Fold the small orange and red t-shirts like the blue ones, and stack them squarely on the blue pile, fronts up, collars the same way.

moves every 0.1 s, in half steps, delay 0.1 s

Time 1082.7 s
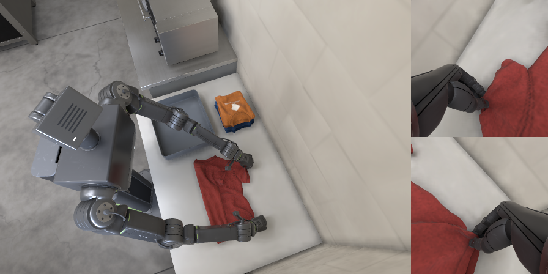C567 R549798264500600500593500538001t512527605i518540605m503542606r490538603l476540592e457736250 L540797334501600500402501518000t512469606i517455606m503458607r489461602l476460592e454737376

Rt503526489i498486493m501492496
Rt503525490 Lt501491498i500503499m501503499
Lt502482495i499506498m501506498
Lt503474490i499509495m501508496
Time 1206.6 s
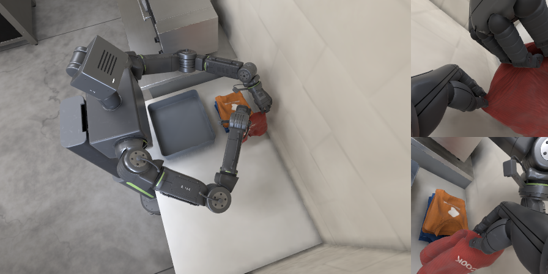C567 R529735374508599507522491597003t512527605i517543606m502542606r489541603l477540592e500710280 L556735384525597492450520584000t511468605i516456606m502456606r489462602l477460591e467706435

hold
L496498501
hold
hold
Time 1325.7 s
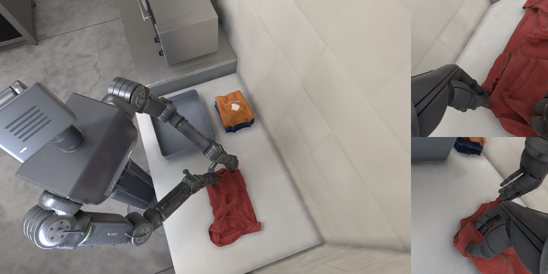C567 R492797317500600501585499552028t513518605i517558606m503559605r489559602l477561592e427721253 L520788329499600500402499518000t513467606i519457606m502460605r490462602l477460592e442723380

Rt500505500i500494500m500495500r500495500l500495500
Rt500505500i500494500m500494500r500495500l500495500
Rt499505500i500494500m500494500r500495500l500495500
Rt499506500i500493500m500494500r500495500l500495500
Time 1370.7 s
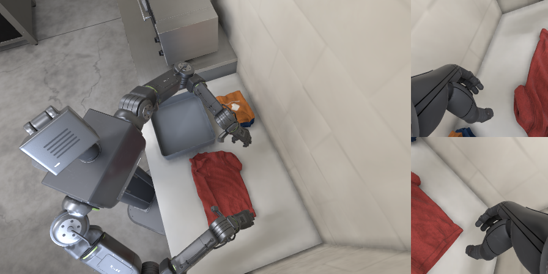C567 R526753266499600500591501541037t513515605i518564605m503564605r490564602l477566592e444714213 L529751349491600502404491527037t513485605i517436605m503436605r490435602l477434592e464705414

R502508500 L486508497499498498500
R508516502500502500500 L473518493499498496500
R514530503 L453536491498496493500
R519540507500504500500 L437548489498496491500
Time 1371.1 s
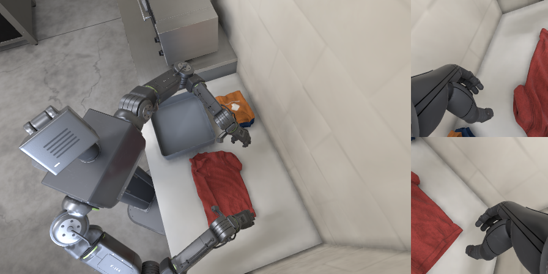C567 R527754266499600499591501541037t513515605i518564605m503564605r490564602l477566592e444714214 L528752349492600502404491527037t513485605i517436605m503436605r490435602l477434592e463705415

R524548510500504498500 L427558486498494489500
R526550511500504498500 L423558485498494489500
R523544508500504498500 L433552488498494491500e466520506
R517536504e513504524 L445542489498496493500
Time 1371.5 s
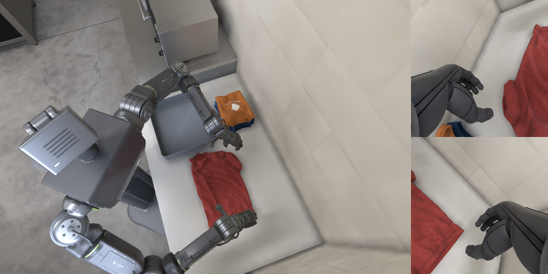C567 R531762268499600500592501539037t513515605i518564605m503564605r490564602l477566592e447716219 L517761347497600501403497524037t513485605i517436605m503436605r490435602l477434592e456708417

R510522502 L465526493
L481512495
hold
hold
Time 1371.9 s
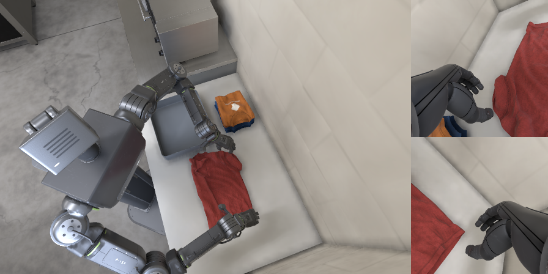C567 R533766268500600500593501538037t513515605i518564605m503564605r490564602l477566592e447716221 L512765346500600500403500522037t513485605i517436605m503436605r490435602l477434592e453709417

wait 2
R497498495 L499498496 B500500501
R496498491500502500500 L500498492 B500500503
R494498484500504500500 L501498486500502500500 B499501506
R493498480 L502498482500504500500 B499501508
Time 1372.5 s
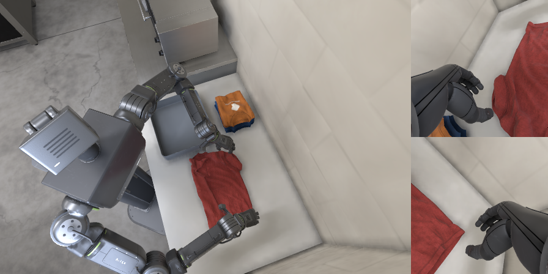C567 R533766268500600500592500538037t513515605i518564605m503564605r490564602l477566592e448716221 L512766346500600500402500522037t513485605i517436605m503436605r490435602l477434592e453709417

R490498473500506500500 L504498476500506500500 B499501510
R490498467500506500500 L505498470500506500500 B499501513
R488500456500508500500 L509498463500508500500 B499502515
R487498453500508500500 L510498459500508500500 B498502517
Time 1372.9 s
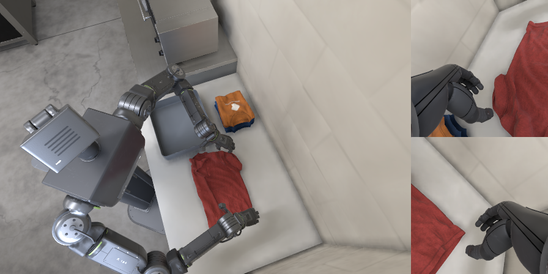C567 R533766269500600500592501538037t513515605i518564605m503564605r490564602l477566592e448717221 L511766346499600500402499522037t513485605i517436605m503436605r490435602l477434592e451712417

R486498447500510500500 L511498455500510498500 B498502518
R485498445500510500500 L510498451500510498500 B498502520
R482498438500510500500 L511498445500510498500 B498502521
R483500434500510500500 L514498442500512500500 B498503523
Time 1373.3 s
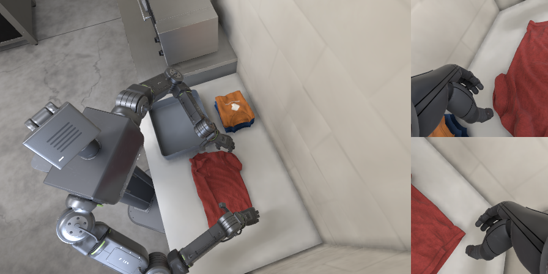C567 R533766270500600500592500538037t513515605i518564605m503564605r490564602l477566592e449717220 L511766347500600500402500521037t513485605i517436605m503436605r490435602l477434592e448718416

R482500432500512500500 L517498440500512500500 B498503524
R482498430500514500500 L517498438500512500500 B498503525
R482498430500514500500 L517498438500514500500 B497502525
R481498427500514500500 L516498436500514500500 B497503525
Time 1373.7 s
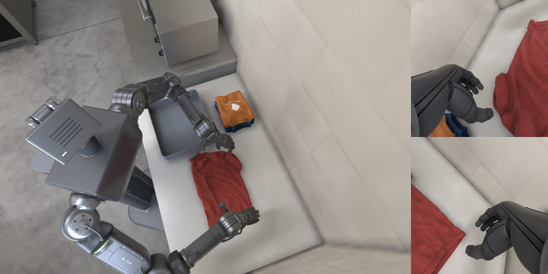C567 R534766270500600500592500539037t513515605i518564605m503564605r490564602l477566592e450717219 L511766347499600500402499521037t513485605i517436605m503436605r490435602l477434592e445724414

R479498425500512500500 L516498434498514500500 B497503525
R481498425500512500500e470490456 L516498434498514500500 B498503525
R483498428500512500500e472488456 L518498436498512500500 B498502525
R482500430500514500500 L515498438500512500500 B498502524
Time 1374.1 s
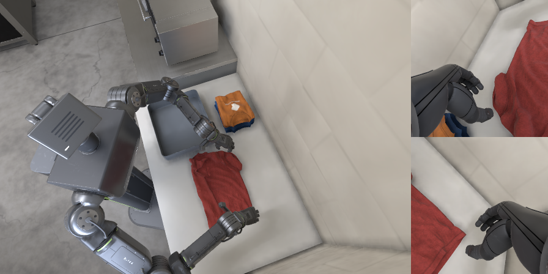C567 R533766270500600500592500539037t513515605i518564605m503564605r490564602l477566592e451716217 L511766347499600500402499521037t513485605i517436605m503436605r490435602l477434592e442729412

R482500432500512500500 L515498440500512498500 B498503523
R481500434500512500500 L514498442500512498500 B498503522
R482498438500512500500 L513498448500512498500 B498502521
R485498443500510500500 L514498452500512500500 B498502520
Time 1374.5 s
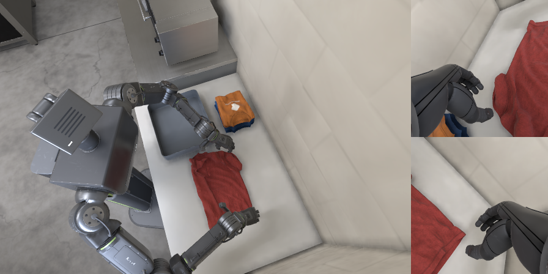C567 R533766270500600500592500539037t513515605i518564605m503564605r490564602l477566592e452715215 L511766347500600500402500521037t513485605i517436605m503436605r490435602l477434592e440733409

R487498445500510500500 L511498453500510500500 B498502518
R487500452500508500500 L510498457500508500500 B498502516
R490500458500508500500 L509498463498508500500 B498501514
R490498465500506500500 L508498469 B499501512
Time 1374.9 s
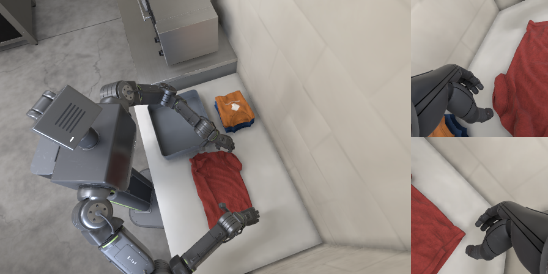C567 R533766269500600500592500539037t513515605i518564605m503564605r490564602l477566592e453714215 L511766347499600500402499521037t513485605i517436605m503436605r490435602l477434592e439734407

R491498471500506500500 L506498475500506500500 B499501510
R493498478 L505500481500504500500 B500501507
R494500484 L503498486 B500501505
R497498489500502500500 L500500492
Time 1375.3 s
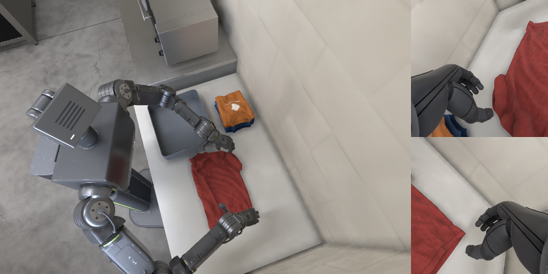C567 R533766269500600500592500538037t513515605i518564605m503564605r490564602l477566592e453713214 L511766346499600500402499521037t513485605i517436605m503436605r490435602l477434592e438734406

hold
hold
L498498500
hold
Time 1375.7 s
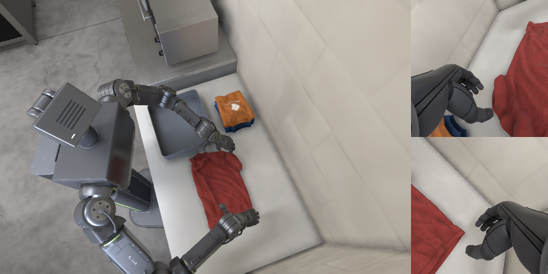C567 R533766268500600500593500538037t513515605i518564605m503564605r490564602l477566592e453713214 L512766346499600500402499521037t513485605i517436605m503436605r490435602l477434592e438735405

R498500501
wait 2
R503504503 L488508499
R511512507500502500500 L476518496
R522524510 L461532492500498500500
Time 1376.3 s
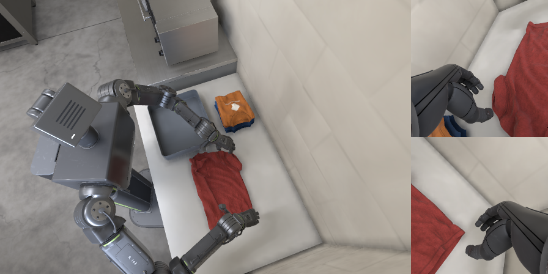C567 R533766268500600500593500538037t513515605i518564605m503564605r490564602l477566592e453713214 L512766346499600500402500521037t513485605i517436605m503436605r490435602l477434592e438735405

R530534513500504500500 L449544490
R535542517500504500500 L441552488
R537544517500506498500 L437554487500498498500
R537546517 L435556486
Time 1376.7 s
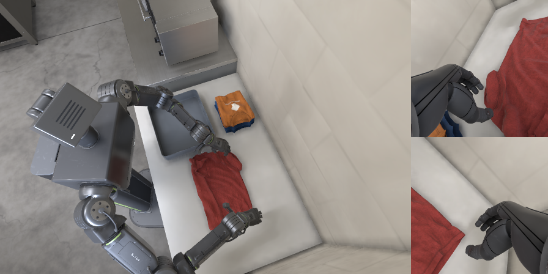C567 R538771270499600500593501536037t513515605i518564605m503564605r490564602l477566592e456715218 L505772344499600500402499521037t513485605i517436605m503436605r490435602l477434592e433737406

R537544517499506498500 L437554487500496500500
R531538516 L446548487
R524530512 L455536489
R515518508 L471524493
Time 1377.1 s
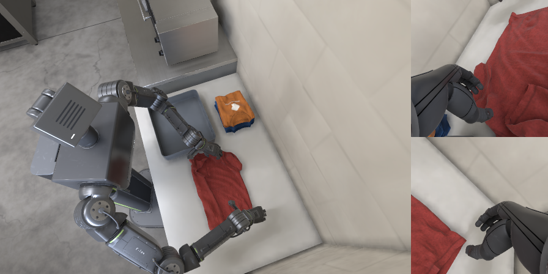C567 R544778272500600500594500534037t513515605i518564605m503564605r490564602l477566592e459718226 L496780342500600500402500519037t513485605i517436605m503436605r490435602l477434592e425740405

hold
hold
hold
hold
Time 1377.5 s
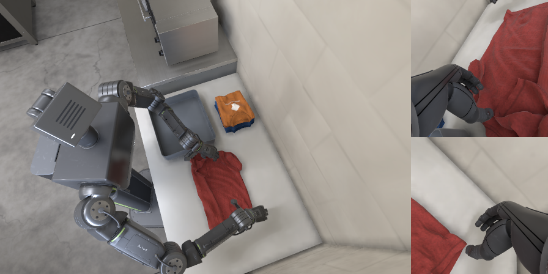C567 R546780273500600500594500533037t513515605i518564605m503564605r490564602l477566592e461719229 L492783341500600500402500519037t513485605i517436605m503436605r490435602l477434592e422741405

hold
hold
R498498501
L500498502
R499498504
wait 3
L498500501
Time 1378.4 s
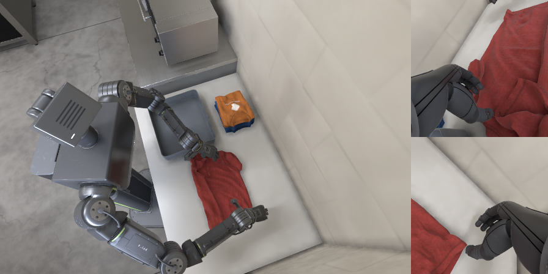C567 R546780274500600500594500533037t513515605i518564605m503564605r490564602l477566592e461719229 L492783341499600500402499519037t513485605i517436605m503436605r490435602l477434592e422741405

hold
Lt500503500i500498500m500498500r500498500l500498500
L492500500500504498500t500504500i500497500m500497500r500497500l500497500
L485500501500510498500m500497500r500497500l500497500
L476502498500518500500
R496498499 L468504496500526500500
L466506496500530500500
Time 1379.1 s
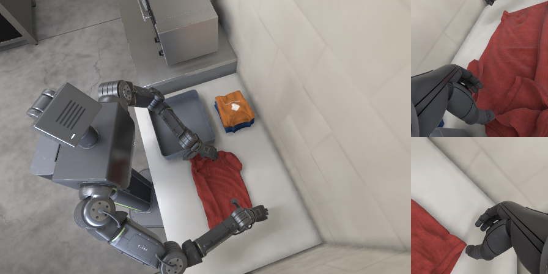C567 R546780274500600500594500533037t513515605i518564605m503564605r490564602l477566592e461719229 L490784341500600500403500524044t512489605i517433605m503433605r490432602l477430592e421740407

L466510498500532500500
L470512497498532500500
L474516498498532500500
L478518499500532500500
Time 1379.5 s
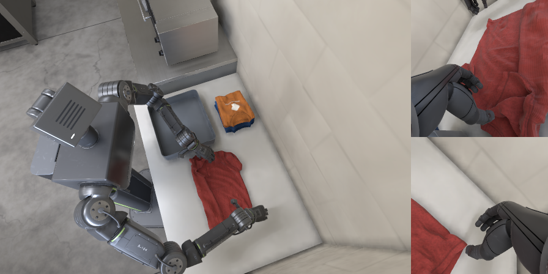C567 R546780274500600500594500533037t513515605i518564605m503564605r490564602l477566592e461719229 L486785341500600500408500538044t512489605i517433605m503433605r490432602l477430592e420738411

L480522499500532500500
L484522500500532500500
L488526499500530500500
L494532501500524500500
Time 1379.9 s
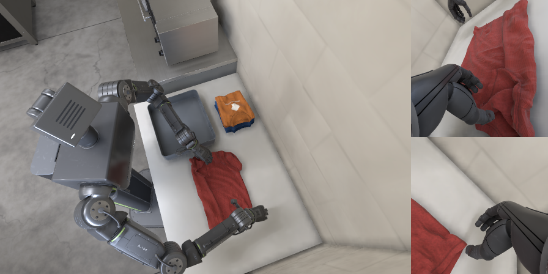C567 R546780274500600500594500533037t513515605i518564605m503564605r490564602l477566592e461719229 L483788340500600500416500554044t512489605i517433605m503432605r490432602l477430592e421735414

L496538501
L498536501
L498530500
L498520500
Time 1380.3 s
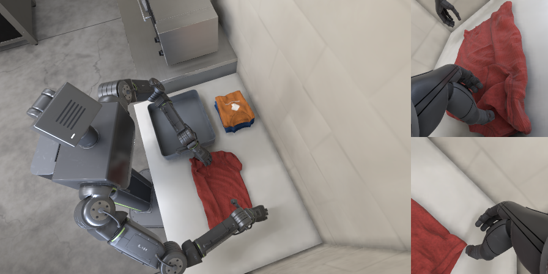C567 R546780274500600500594500533037t513515605i518564605m503564605r490564602l477566592e461719229 L482794340500600500422500562044t512489605i517433605m503432605r490432602l477430592e422735415

hold
hold
hold
hold
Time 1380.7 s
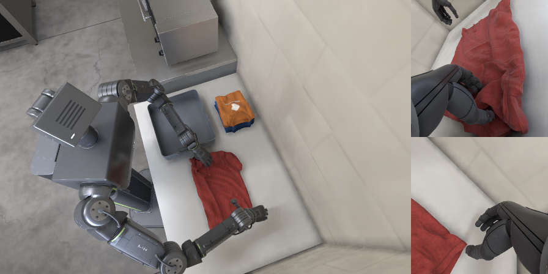C567 R546780274500600500594500533037t513515605i518564605m503564605r490564602l477566592e461719229 L482796340500600500422500562044t512489605i517433605m503432605r490432602l477430592e422735414

Lt500494500i500505500m500505500r500505500l500505500
hold
Li500505500m500505500r500505500
Lt500495500i500505500m500505500r500506500l500505500
Lt500496500i500504500m500505500r500506500l500505500
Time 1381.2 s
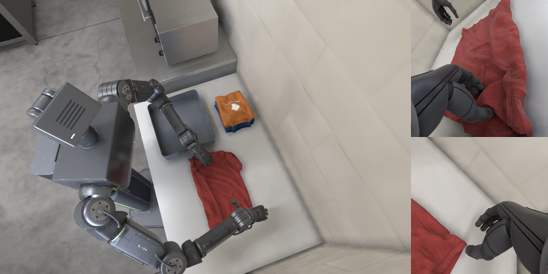C567 R546780274500600500594500533037t513515605i518564605m503564605r490564602l477566592e461719229 L482796340500600500422500562033t513484605i517438605m503438605r490438602l477435592e422735414

Lt500496500i500504500m500505500r500506500l500505500
Lt500496500i500504500m500505500r500506500l500505500
Lt500495500i500504500m500505500r500506500l500505500
Lt500495500i500505500m500505500r500506500l500505500
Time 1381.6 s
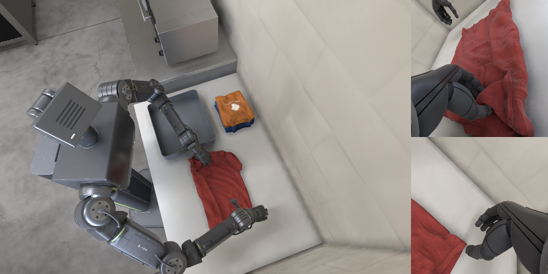C567 R546780274500600500594500533037t513515605i518564605m503564605r490564602l477566592e461719229 L482796340500600500422500562023t513479605i517443605m503444605r490445603l477442592e422735414

Lt500495500i500505500m500505500r500506500l500505500
Lt500495500i500505500m500505500r500506500l500506500
Lt500495500i500505500m500506500r500506500l500506500
Lt500495500i500505500m500506500r500506499l500506500
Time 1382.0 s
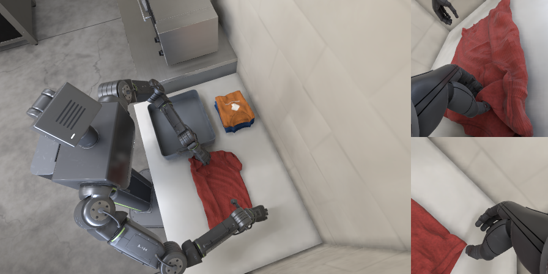C567 R546780274500600500594500533037t513515605i518564605m503564605r490564602l477566592e461719229 L482796340500600500422500562009t513472605i517450605m503451606r490454603l476450592e422735414

Lt500495500i500505500m500506500r500506499l501506500
Lt500494500i500505500m500506500r500506500l501506500
Lt500494500i500506500m500506500l500506500
Lt500492499i500507499m500506499l500505500
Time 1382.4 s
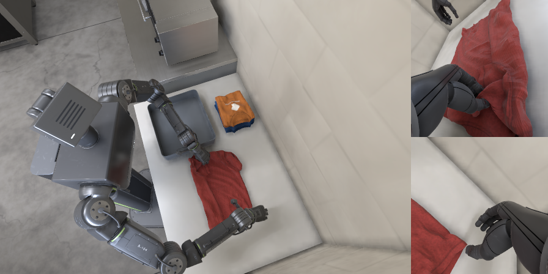C567 R546780274500600500594500533037t513515605i518564605m503564605r490564602l477566592e461719229 L482796340500600500422500562002t513469606i517454606m503456607r489460603l477456592e422735414

Lt500494499i500508498
Lt501488497i500506498
Lt502479493i499510496m501508496
Lt503470488i498514494m501510494
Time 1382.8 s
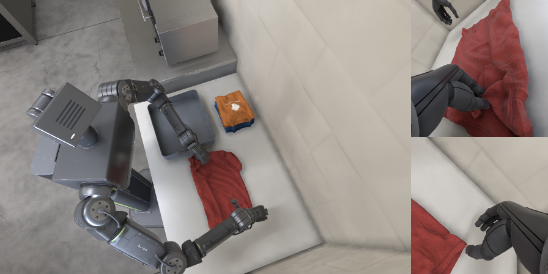C567 R546780274500600500594500533037t513515605i518564605m503564605r490564602l477566592e461719229 L482796340500600500422500562001t512470606i518456606m503457607r490461603l477460592e422735414

Lt503469487i498514494m501511494
Lt503468487i497514494
hold
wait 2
Lt503468487
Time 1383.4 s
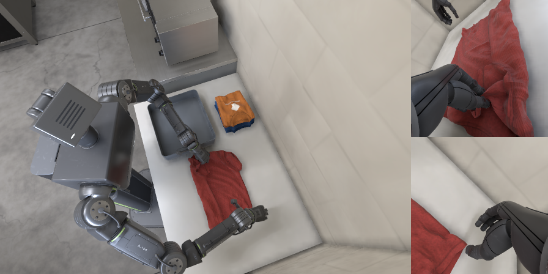C567 R546780274500600500594500533037t513515605i518564605m503564605r490564602l477566592e461719229 L482796340500600500422500562000t513469606i520457606m501457607r490461603l477460592e422735414

hold
hold
hold
Lt503468487i496515493
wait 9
L500496500
L502490500
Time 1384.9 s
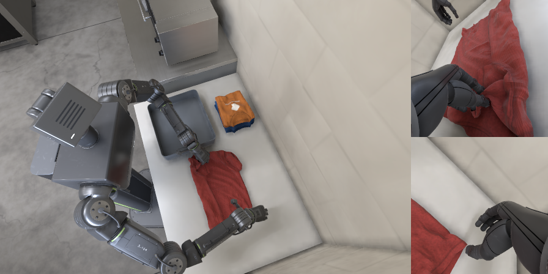C567 R546780274500600500594500533037t513515605i518564605m503564605r490564602l477566592e461719229 L482796340500600500422500562000t513468606i520456606m501457607r490461603l477460592e422735414

L506484501500498500500
L510478500
L512474501500496500500
L512472501500496500500e515492506
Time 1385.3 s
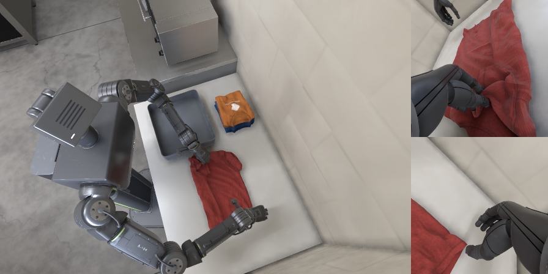C567 R546780274500600500594500533037t513515605i518564605m503564605r490564602l477566592e461719229 L483794340500600500422500562000t513468606i520456606m501457608r490461603l477460592e422735415

L510474502500496500500
L508480502
L504488501500498500500
hold
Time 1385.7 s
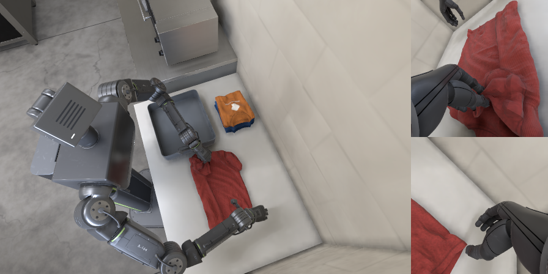C567 R546780274500600500594500533037t513515605i518564605m503564605r490564602l477566592e461719229 L485790341500600500420500560000t513468606i520456606m501457608r490461603l477460592e425733415

hold
hold
hold
L502500500
L508500502
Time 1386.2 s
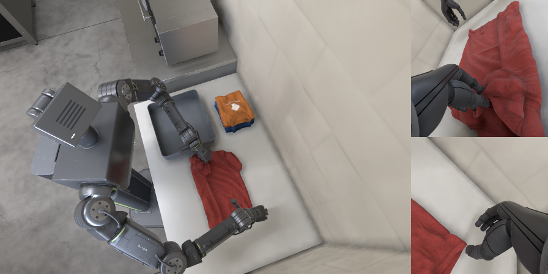C567 R546780274500600500594500533037t513515605i518564605m503564605r490564602l477566592e461719229 L486790341500600500420500560000t513468606i520456606m501457608r490461603l477460592e425733415

L514500503
L519502505500502500500
L523502506
L525502506
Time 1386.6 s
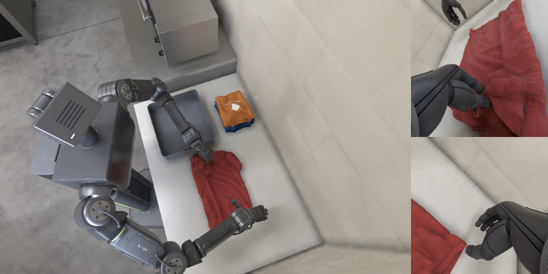C567 R546780274500600500594500533037t513515605i518564605m503564605r490564602l477566592e461719229 L488790341500600500420500560000t513468606i520456606m501457608r490461603l477460592e426733415

L525502506500502500500
L525502506
L525504506500504500500
L526502504
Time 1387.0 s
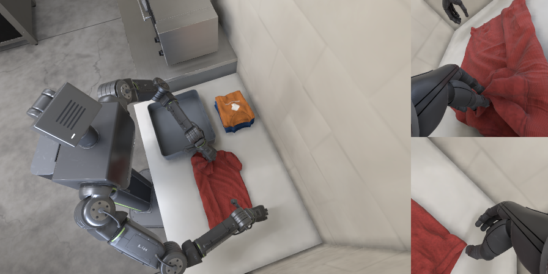C567 R546780274500600500594500533037t513515605i518564605m503564605r490564602l477566592e461719229 L492791342500600500421500561000t513468606i520456606m501457608r490461603l477460592e429733415

L522502503
L517500504
L510500502
hold
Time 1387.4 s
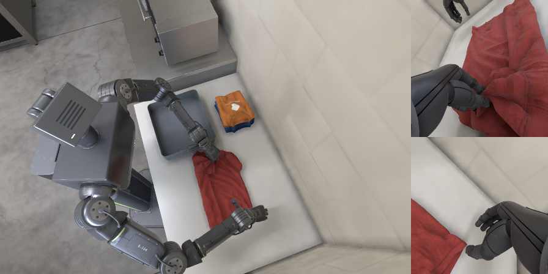C567 R546780274500600500594500533037t513515605i518564605m503564605r490564602l477566592e461719229 L496791343500600500422500562000t513468606i520456606m501457608r490461603l477460592e431732414

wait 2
L502504499
L505510495
L508516492
L508516492
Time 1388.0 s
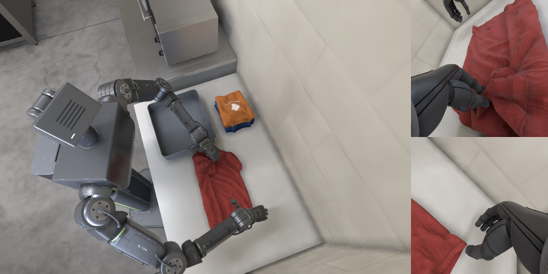C567 R546780274500600500594500533037t513515605i518564605m503564605r490564602l477566592e461719229 L497792342500600500422500562000t513468606i520456606m501457608r490461603l477460592e432732413

L506512493
hold
L500502498
hold
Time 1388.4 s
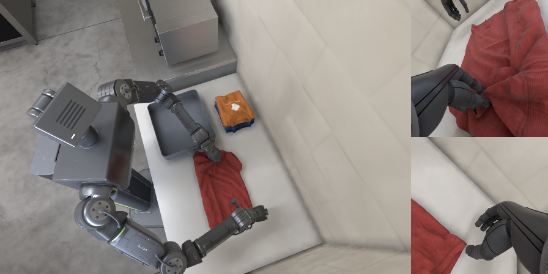C567 R546780274500600500594500533037t513515605i518564605m503564605r490564602l477566592e461719229 L498794341500600500422500562000t513468606i520456606m501457608r490461603l477460592e433733411

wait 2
Lt502474490i497513495m503508495r499497500l499497500
Lt501492497i498500499m502497498r499489501l497487502
Lt500511499i499486500m501483500r499482501l498478501
Lt500517498i499482500m501482498r500482500l501480499
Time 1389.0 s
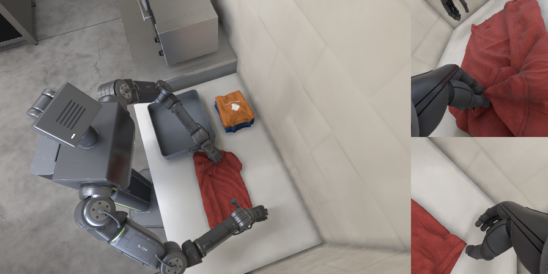C567 R546780274500600500594500533037t513515605i518564605m503564605r490564602l477566592e461719229 L498794341500600500422500562001t513468606i519455606m502453607r489455603l475453593e433733411

Lt500519498i499481498m501484498r501489499l502487498
Lt500511499i499490498m501493498r501491499
Lt500504500i499497499m501498500l501497499
hold
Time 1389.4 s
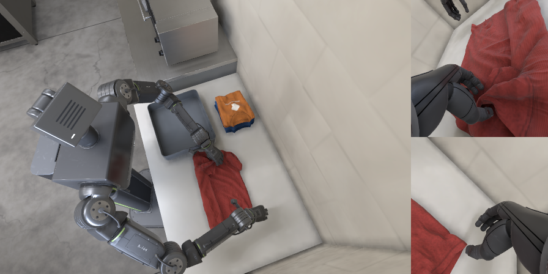C567 R546780274500600500594500533037t513515605i518564605m503564605r490564602l477566592e461719229 L498794341500600500422500562036t513485604i518436605m503436605r489438602l476436592e433733411

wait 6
L498496500
L498494500
L500488502
L500482502500498500500
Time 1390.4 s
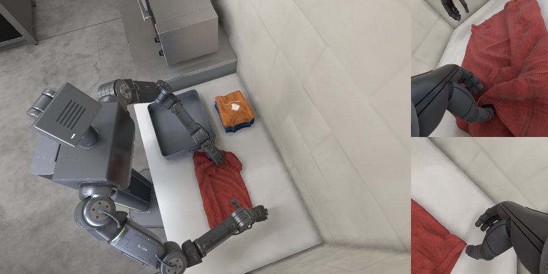C567 R546780274500600500594500533037t513515605i518564605m503564605r490564602l477566592e461719229 L498794341500600500422500562036t513485605i517436605m504436605r489436602l477435591e433733411

L501474502500494500500
L502470500
L504462501500492500500
L504458501500492500500
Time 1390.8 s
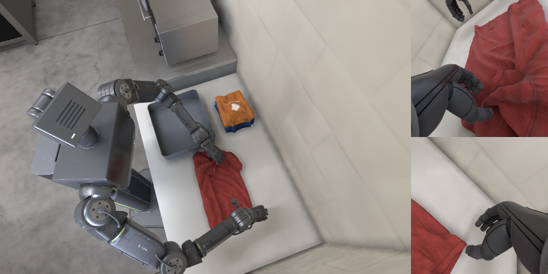C567 R546780274500600500594500533037t513515605i518564605m503564605r490564602l477566592e461719229 L498790341500600500420500560036t513485605i517436605m504436605r489436602l477435591e433733412

L501462502500492500500
hold
hold
L498496500
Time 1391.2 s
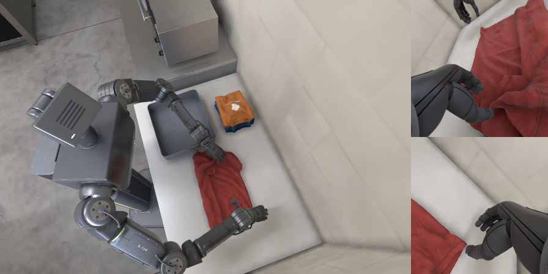C567 R546780274500600500594500533037t513515605i518564605m503564605r490564602l477566592e461719229 L499785342500600500418500557036t513485605i517436605m504436605r489436602l477435591e433732413

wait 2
L500498500
R498500501t500498500i500501500m500501500r500501500l500501500 L510490502500494500500t500505500i500494500m500494500r500494500l500495500
R498504501 L521482505500488500500t500506500
R500508502t500499500l500501500 L541472508500478500500r500495500
